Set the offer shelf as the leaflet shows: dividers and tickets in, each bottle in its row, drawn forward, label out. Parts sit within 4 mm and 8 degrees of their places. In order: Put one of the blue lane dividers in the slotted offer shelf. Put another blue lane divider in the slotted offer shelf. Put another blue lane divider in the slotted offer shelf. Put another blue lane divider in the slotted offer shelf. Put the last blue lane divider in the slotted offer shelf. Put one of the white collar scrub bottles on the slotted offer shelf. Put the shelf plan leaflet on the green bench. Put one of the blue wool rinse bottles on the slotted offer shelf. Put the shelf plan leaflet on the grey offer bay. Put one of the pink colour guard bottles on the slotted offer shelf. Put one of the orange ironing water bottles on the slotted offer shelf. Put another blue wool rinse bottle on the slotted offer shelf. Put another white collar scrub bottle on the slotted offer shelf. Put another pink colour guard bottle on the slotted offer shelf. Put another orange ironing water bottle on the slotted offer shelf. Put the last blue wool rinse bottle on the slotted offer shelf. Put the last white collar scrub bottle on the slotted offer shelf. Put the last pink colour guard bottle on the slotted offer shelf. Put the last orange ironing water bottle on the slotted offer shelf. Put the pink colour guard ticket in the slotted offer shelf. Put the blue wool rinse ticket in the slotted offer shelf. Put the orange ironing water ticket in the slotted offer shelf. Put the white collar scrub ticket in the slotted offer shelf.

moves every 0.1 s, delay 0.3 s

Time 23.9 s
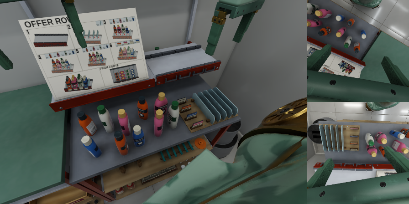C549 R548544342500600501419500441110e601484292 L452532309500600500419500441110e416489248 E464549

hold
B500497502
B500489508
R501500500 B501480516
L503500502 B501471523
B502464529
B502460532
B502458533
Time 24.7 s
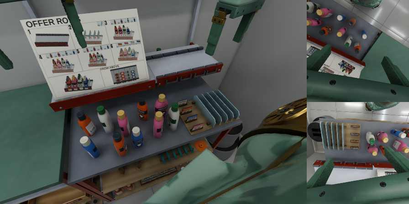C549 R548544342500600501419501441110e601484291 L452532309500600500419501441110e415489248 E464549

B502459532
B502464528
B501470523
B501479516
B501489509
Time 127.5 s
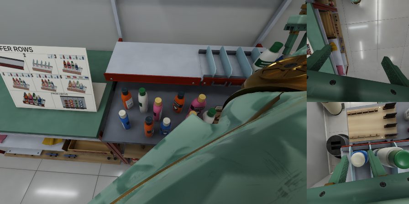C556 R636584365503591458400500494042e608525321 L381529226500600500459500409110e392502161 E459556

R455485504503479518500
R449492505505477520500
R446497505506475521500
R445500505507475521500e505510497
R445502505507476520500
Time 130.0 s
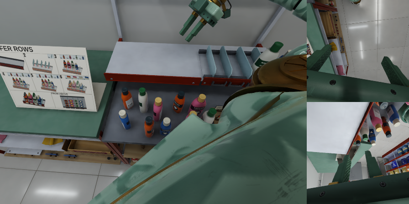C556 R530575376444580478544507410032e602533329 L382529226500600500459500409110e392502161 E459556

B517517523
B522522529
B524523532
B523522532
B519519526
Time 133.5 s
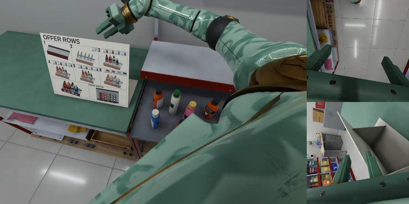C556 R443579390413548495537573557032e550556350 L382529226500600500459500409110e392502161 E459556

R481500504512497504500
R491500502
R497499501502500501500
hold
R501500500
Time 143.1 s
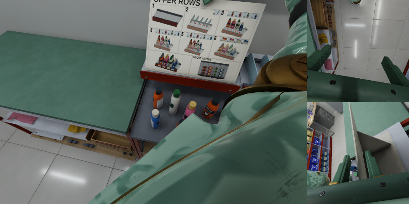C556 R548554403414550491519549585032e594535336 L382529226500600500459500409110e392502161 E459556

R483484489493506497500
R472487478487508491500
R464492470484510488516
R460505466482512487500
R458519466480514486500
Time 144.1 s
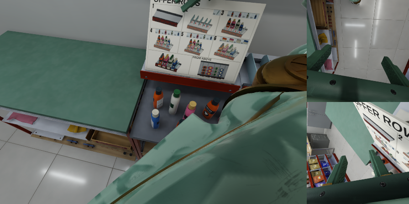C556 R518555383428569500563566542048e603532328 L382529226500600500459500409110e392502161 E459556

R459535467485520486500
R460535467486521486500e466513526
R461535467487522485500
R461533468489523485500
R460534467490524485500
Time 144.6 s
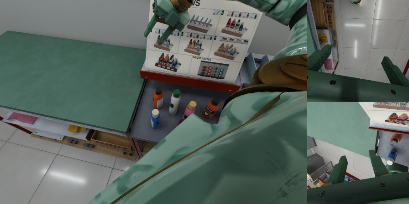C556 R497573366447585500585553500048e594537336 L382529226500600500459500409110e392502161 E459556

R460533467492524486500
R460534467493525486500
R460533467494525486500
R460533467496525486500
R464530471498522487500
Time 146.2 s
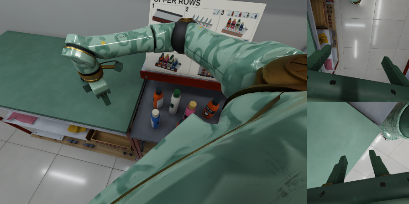C556 R452611330499600501556502417048e523556347 L382529226500600500459500409110e392502161 E459556

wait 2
B497497493
B492492480
R503500501500500500500 B486486465
B481480452
B476476442
R501499500 B473474434
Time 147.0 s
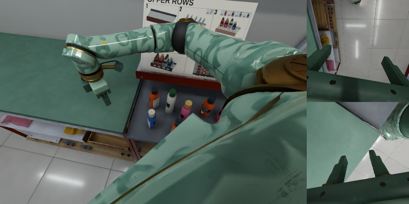C556 R453611330500600501556501417048e525556347 L382529226500600500459500409110e393502161 E459556

B471472430
B470472429
B472473433
B476476440
B480480452
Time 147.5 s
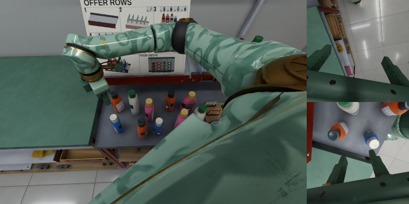C556 R452611330499600501556501417048e524556347 L382529226500600500459500409110e392502161 E459556

B485485464
B492491478
hold
hold
hold
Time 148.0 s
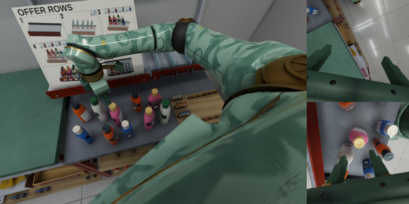C556 R452611330499600501556502417048e523556347 L381529226500600500460500409110e392502161 E459556

hold
hold
hold
hold
hold
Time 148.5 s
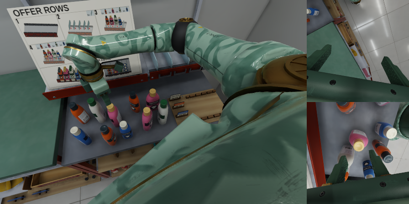C556 R452611330499600501556502417048e523556347 L382529226500600500459500409110e392502161 E459556

hold
hold
R502510499
R502520499
R502522499
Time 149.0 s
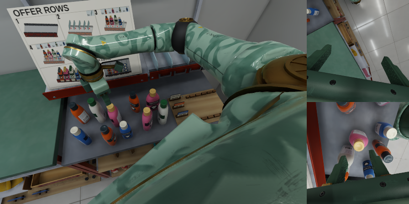C556 R452611330499600501556501417048e523556347 L382529226500600500459500409110e392502161 E459556

R502518499499501500500
R502510499
R501503499500500500500
hold
hold
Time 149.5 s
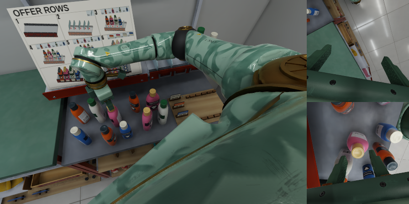C556 R453620330500600500555500417048e525561346 L382529226500600500459500409110e392502161 E459556

R500508500
R500517501
R500521500
R501519500
R501511500
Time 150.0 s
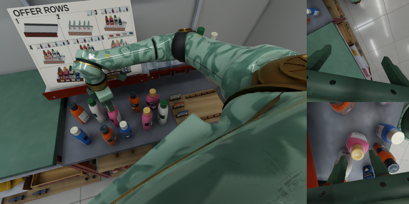C556 R453624330500600500555501417048e524563345 L382529226500600500459500409110e392502161 E459556

R500503500
hold
hold
R500500500500500500460
R501500500500500500460
R501499499500500500460
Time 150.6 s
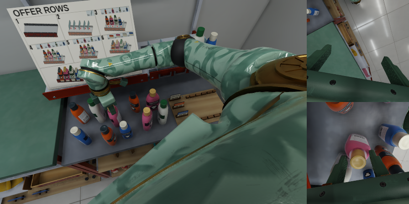C556 R453629330500600501555501417048e524566344 L382529226500600500459500409110e392502161 E459556

R500499500500500500490
R500497500500500500490
R501488500500500500490
R502475501500498500500
R508462505500492501500
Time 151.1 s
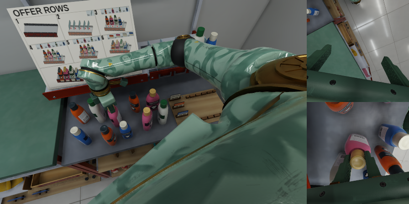C556 R453629330500600500555500417029e524566344 L382529226500600500459500409110e392502161 E459556

R515453509499484501500
R521447513499477502500
R525444516499473502500
R530445519499472502500
R534449522500472502500
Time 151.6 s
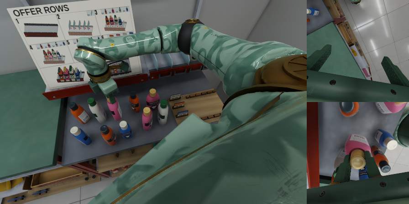C556 R458612333499600500569501427029e529557348 L382529226500600500459500409110e392502161 E459556

R540456527500471501500
R545464530501471500500
R548470533501471500500
R549474535501472499500
R550475536501473499500
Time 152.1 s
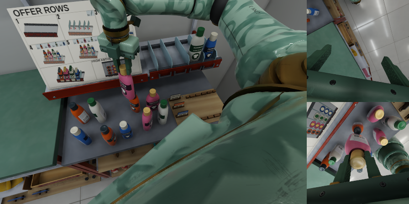C556 R479583347497600498597503478029e553535353 L382529226500600500459500409110e392502161 E459556

R551475536502472499500
R550478536501472500500
R549480538501472500500
R548483541502473500500
R545486542502474499500
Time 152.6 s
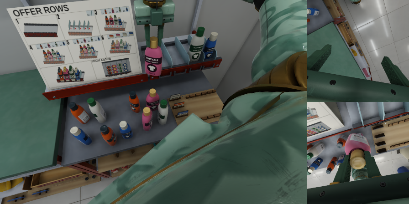C556 R503572364499600499597501525029e571528348 L382529226500600500459500409110e392502161 E459556

R538492537502478499500
R529498530502483500500
R519506520501489500500
R510511510501495499500
R505508504501498499500
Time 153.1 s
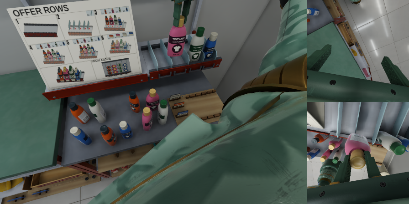C556 R526565385500600501576499565029e583526343 L382529226500600500459500409110e392502161 E459556

hold
hold
hold
R500507500
R501516500499499500500
R501523499
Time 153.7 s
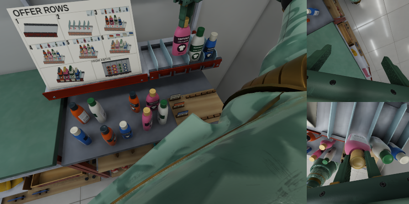C556 R531568389501600502570498571029e585527342 L382529226500600500459500409110e392502161 E459556

R501526499
R500522499
R500516499
R500511499
R500507499
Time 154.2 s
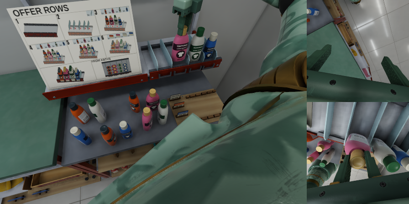C556 R531579389501600501570499572029e586531342 L382529226500600500459500409110e392502161 E459556

R500503499
R500500499
hold
hold
R500501500499500500513
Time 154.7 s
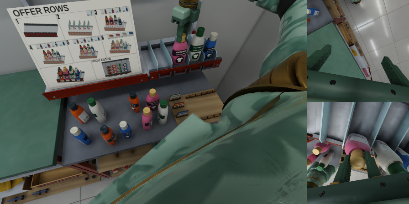C556 R531584389501600501570499572029e586532342 L382529226500600500459500409110e392502161 E459556

hold
hold
hold
R501497499
R501488499
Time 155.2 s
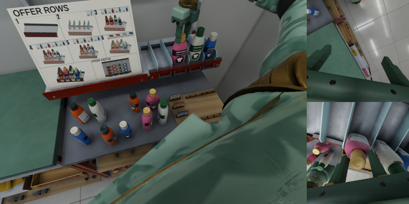C556 R531585389501600500570499572042e586532342 L382529226500600500459500409110e392502161 E459556

R500478500501500500500
R498475498501501500500
R495477495500503500500
R488486489500507500500
R480497482500513500500
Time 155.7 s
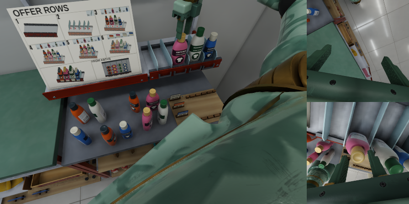C556 R530577389501600501570499571042e586530342 L382529226500600500459500409110e392502161 E459556

R472509475500519500500e492500504
R465519470500524500506e487501507
R462527470499526500500
R461534471499528500500
R461537472500529500500
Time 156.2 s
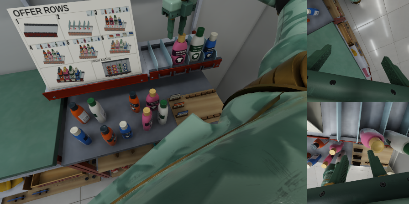C556 R518578378501600502587499549046e582529344 L382529226500600500459500409110e392502161 E459556

R462537473500529501500
R462537473500529501500
R462538473500528501500
R462538474500528501500
R463538474500528500500
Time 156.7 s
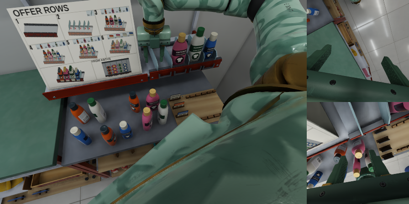C556 R499595365501600501600499502048e571535349 L382529226500600500459500409110e392502161 E459556

R467535477500525500500
R473532480500521501500
R483526487501514501500
R492519494501507501500
R497510498500503501500
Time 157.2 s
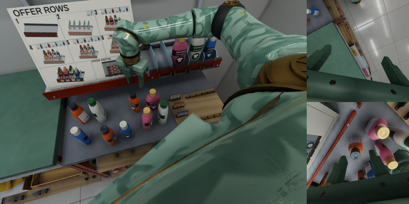C556 R479615351501600500589499454048e552548352 L382529226500600500459500409110e393502161 E459556

hold
hold
R501500500
hold
hold
R500508500
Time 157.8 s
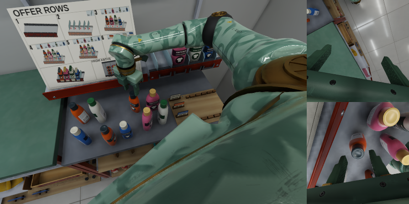C556 R476622348500600501583501445048e547554351 L382529226500600500459500409110e392502161 E459556

R500517499
R500521499
R500519500
R500512500
hold
hold
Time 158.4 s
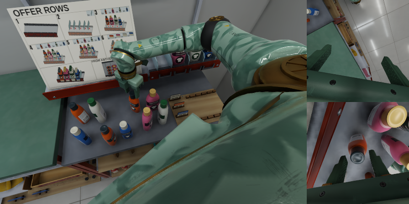C556 R476628348500600501583500445048e547557350 L382529226500600500459500409110e392502161 E459556

hold
R501499500500500500460
R501499500500500500460
R500500500500500500463
hold
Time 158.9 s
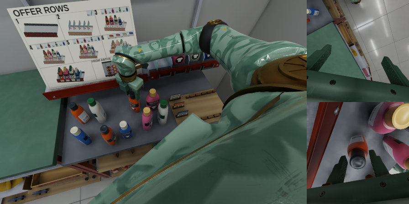C556 R476631348500600501583500445037e546558350 L382529226500600500459500409110e392502161 E459556

R500494500
R500485500
R503473502500497501500
R507463506500493501500
R512455511499489501500
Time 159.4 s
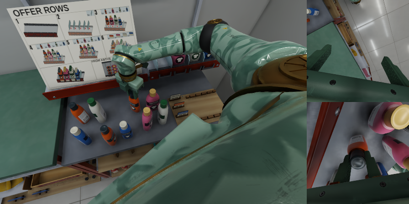C556 R476630348500600501583500445029e546558350 L382529226500600500459500409110e392502161 E459556

R515450515499485501500
R519447515499483501500
R522445515499483500500
R526447515499482500500
R530450515498482499500
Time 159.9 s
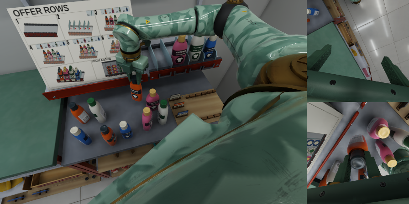C556 R481607354498600500592502462029e554547352 L382529226500600500459500409110e392502161 E459556

R532453517498482499500
R533455523499482499500
R532460529500483499500
R530468536502483500500
R525478538503485500500
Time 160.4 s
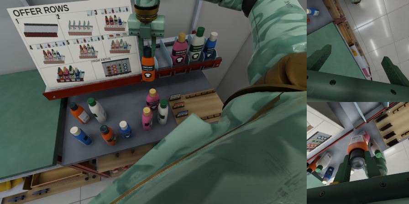C556 R499578364500600496600500498029e569530349 L382529226500600500459500409110e392502161 E459556

R519487536503488500500
R512498527503492500500
R508506517503496500500
R504508509501498500500
R502504503
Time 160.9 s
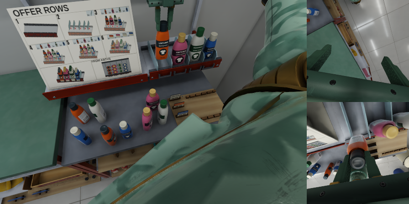C556 R511568382501600500597499523029e573525347 L382529226500600500459500409110e392502161 E459556

hold
hold
hold
R500507499
R501516498500501500500
R501524498
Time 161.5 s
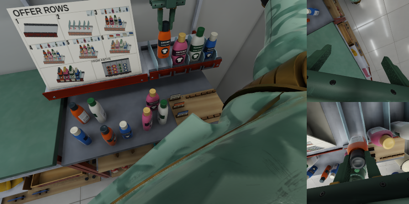C556 R512570384501600501597499524029e574526347 L382529226500600500459500409110e392502161 E459556

R501526499e503507500
R501523499e501506500
R500516499e501504500
R500511499
R500508499
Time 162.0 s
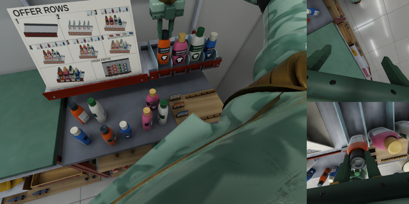C556 R512581384501600501597499524029e575530347 L382529226500600500459500409110e392502161 E459556

hold
hold
hold
R501501499500500500513
hold
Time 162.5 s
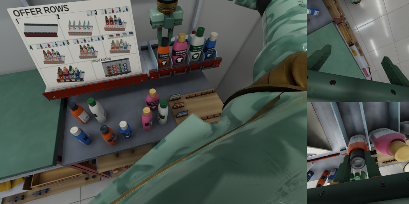C556 R512586384501600501597499524029e575531347 L382529226500600500459500409110e392502161 E459556

hold
hold
R500493500
R500481500
R498473499500499500500
R496473497500498500500
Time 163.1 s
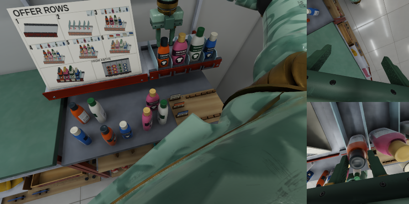C556 R512586384501600501597499524042e575531347 L382529226500600500459500409110e392502161 E459556

R491481492500494500500
R483493485500488500500
R474504476500481500500
R465514469500476500500
R459519464499473500506
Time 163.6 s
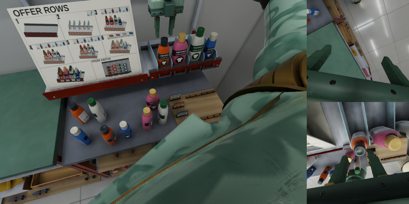C556 R510575382500600501596499528042e574527347 L382529226500600500459500409110e392502161 E459556

R457520462499471500500
R457521462500470500500
R457523461500470501500
R457523461500470501500
R456523461499469501500
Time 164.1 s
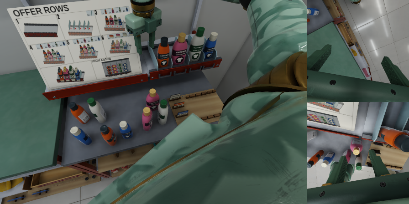C556 R490582365501600501574499568048e562528351 L382529226500600500459500409110e392502161 E459556

R456523462499470501500
R456524462500470501500
R457523462500470501500
R457523461500469501500
R456523462500470501500
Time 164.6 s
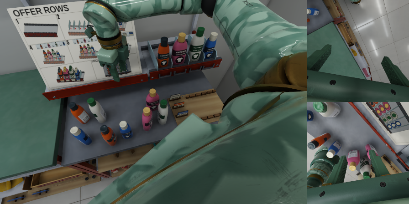C556 R464596342501600501519499598048e533534352 L382529226500600500459500409110e392502161 E459556

R456524463500470501500
R456525462500469501500
R456525461500470502500
R460525465500472502500
R464525470500475501500
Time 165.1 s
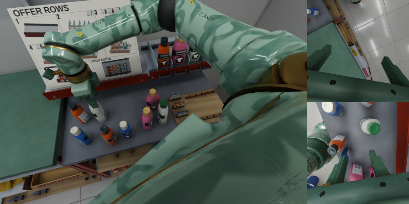C556 R443608324500600501468499595048e510539345 L382529226500600500459500409110e392502161 E459556

R474523479500482501500
R486520488500490501500
R495515496501496501500
R499507500
R500502500500500501500
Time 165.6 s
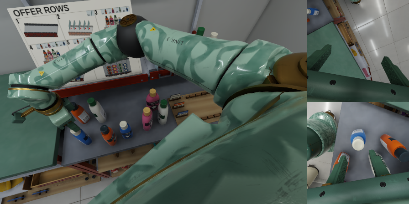C556 R423621306500600501427499569048e489547328 L382529226500600500459500409110e393502161 E459556

hold
R500499501
R499504501
R499512502
R499518501
